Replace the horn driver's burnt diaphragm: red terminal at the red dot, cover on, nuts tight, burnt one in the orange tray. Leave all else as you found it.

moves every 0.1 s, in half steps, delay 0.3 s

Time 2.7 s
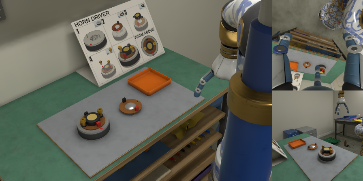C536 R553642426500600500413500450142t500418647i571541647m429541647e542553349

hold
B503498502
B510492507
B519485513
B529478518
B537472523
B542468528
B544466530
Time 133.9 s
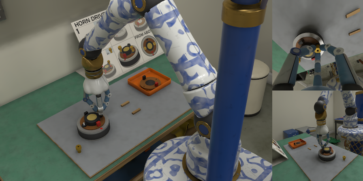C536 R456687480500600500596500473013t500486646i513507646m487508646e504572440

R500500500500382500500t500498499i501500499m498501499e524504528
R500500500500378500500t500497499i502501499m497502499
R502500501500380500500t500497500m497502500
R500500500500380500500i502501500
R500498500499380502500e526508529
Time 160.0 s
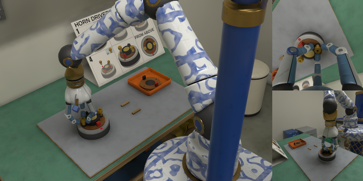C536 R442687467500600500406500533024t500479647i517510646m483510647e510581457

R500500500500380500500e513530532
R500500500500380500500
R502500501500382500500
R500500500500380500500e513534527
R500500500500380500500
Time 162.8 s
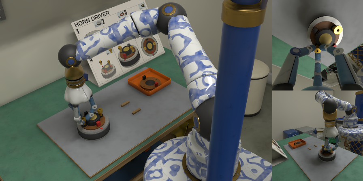C536 R442687467500600500575500434013t500486646i513507646m487508647e519602476

R500498500500620500500m512490492
R500498500500620500500e488472476
R498498499500620500500
R500498500500620500500
R500498500500620500500e485470474
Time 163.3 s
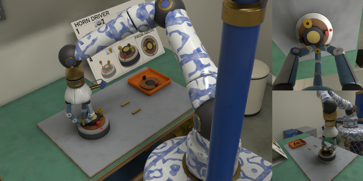C536 R442687467500600500479500402013t500486646i513507646m488508646e517594471

R500498500500620500500
R499498502500618500500
R500498500500618500500e484478471
R500498500500620500500
R502498501500620500500
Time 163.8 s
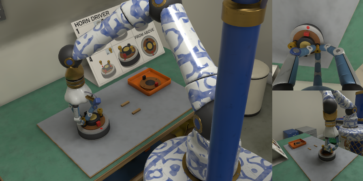C536 R442687467500600500403500475013t500486646i513507646m488508646e514586464

R500498500500620500500
R500498500500620500500i486495493m512490492e483482473
R500498500500620500500
R502498501500618500500
R501498498501618498500
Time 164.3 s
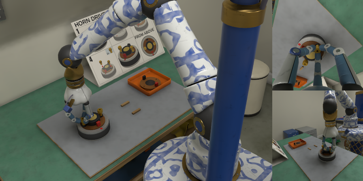C536 R442687467500600500434500575013t500486646i513507646m488508646e509580455

R501498498501620498500e483488470
R501498498500620500500
R501498498500618500500
R501498498501618498500
R501498498501620498500
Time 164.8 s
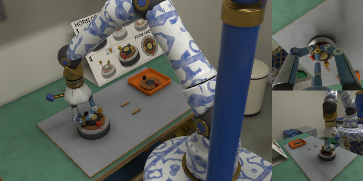C536 R441687467500600500537500593013t500486646i512507646m487508646e504576447

R501498498500620500500e486494472
R500498497500610500500
R500498497500570500500
R500498497501526498500
hold
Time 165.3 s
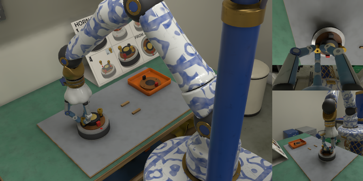C536 R442687468500600499600500510013t500486646i512507646m487508646e499574439

hold
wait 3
Rt500507497i490496495m509493495
R500498497500488500500t500502499i497499499m503498499
R500498497500448500500t500499500i501500500m499500500
R500498497499404502500t500499500i501501500m499501500e517502527
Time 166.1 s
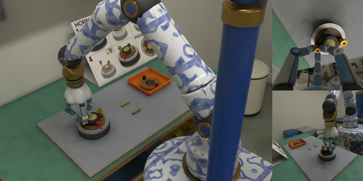C536 R442687468500600500599500488013t500486646i512507646m487508646e498574437

R501500498499382502500t500498499i501500499m498501499
R502500501500378500500t500497500i501500500m498502500
R500500500500380500500t500497500i503501500m497502500e519510531
R500500500500380500500
R502500501500380500500
